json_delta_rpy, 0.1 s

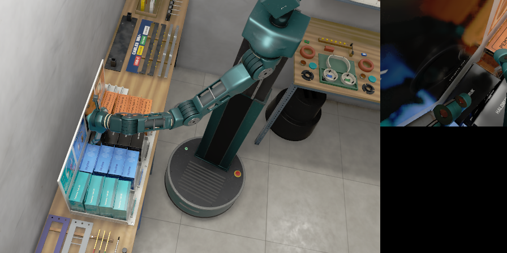R 465 -528 232, -13 -59 -80, -38 77 -51, 122, tips 0 35 135, 75 43 151, -75 43 152. Base. Camera 1097 6 1594, -52 -10 -85, -42 90 15

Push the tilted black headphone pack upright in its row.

{"arm": {"position": {"x": -3.0, "y": 0.4, "z": -7.4}, "grip": 0.83}}
